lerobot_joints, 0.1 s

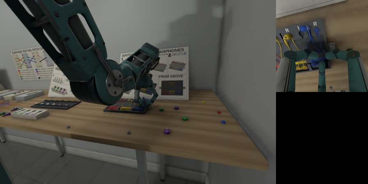R joints -47 17 90 34 -85 125, 331 356 19, 0 0 -100, 28 -96 0, 22, tips 0 -19 136, 17 10 136, -17 10 137. Torso joints 685. Base. Camera 195 -172 255, 20 93 -30, 97 -24 -10
{"j1.pos": -46.8, "j2.pos": 17.3, "j3.pos": 90.3, "j4.pos": 33.7, "j5.pos": -85.3, "j6.pos": 124.6, "grip.pos": 15, "thumb_x.pos": 0.0, "thumb_y.pos": -19.5, "thumb_z.pos": 136.5, "index_x.pos": 16.8, "index_y.pos": 9.7, "index_z.pos": 136.2, "middle_x.pos": -16.6, "middle_y.pos": 9.6, "middle_z.pos": 136.5, "t1.pos": 685.3, "forward.pos": 0.0, "left.pos": 0.0, "turn_left.pos": 0.0}

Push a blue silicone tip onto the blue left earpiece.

{"j1.pos": -46.7, "j2.pos": 16.9, "j3.pos": 88.7, "j4.pos": 33.9, "j5.pos": -83.5, "j6.pos": 123.3, "grip.pos": 15, "thumb_x.pos": 0.0, "thumb_y.pos": -19.2, "thumb_z.pos": 137.2, "index_x.pos": 16.7, "index_y.pos": 10.0, "index_z.pos": 136.2, "middle_x.pos": -17.2, "middle_y.pos": 10.2, "middle_z.pos": 136.6, "t1.pos": 685.3, "forward.pos": 0.0, "left.pos": 0.0, "turn_left.pos": 0.0}
